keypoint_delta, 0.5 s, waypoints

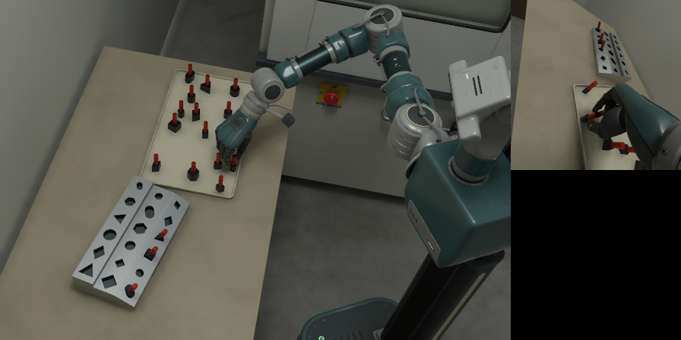R 79 1360 1091, -1 100 0, -73 0 -68, 7, tips 15 31 124, 15 63 125, 6 43 74, -9 40 66, -22 39 59. Base. Camera 2213, 8 79 61, 100 -10 0

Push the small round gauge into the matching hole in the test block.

R500500500495500495505500504t500504500i500496500m500500500r500500500l500500499 B500500500
